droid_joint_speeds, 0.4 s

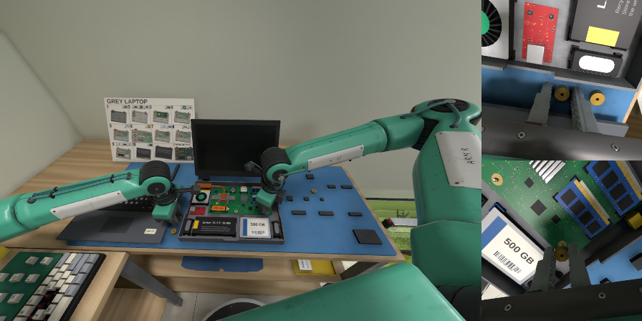R joints 103 47 -114 131 -93 73 -141, 418 -179 843, 0 0 -100, 69 -72 0, 17. L joints 77 40 -88 121 79 -89 -25, 466 131 818, 0 -1 -100, -97 26 0, 25. Torso joints 542. Base. Camera 136 -19 1341, 73 -17 -66, -23 -97 0

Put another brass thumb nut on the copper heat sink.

[0.00, 0.00, 0.00, 0.00, 0.00, 0.00, 0.00, 1.00, 0.01, -0.01, 0.01, 0.00, 0.02, -0.02, 0.01, 1.00, 0.000, 0.000, 0.000, 0.000]
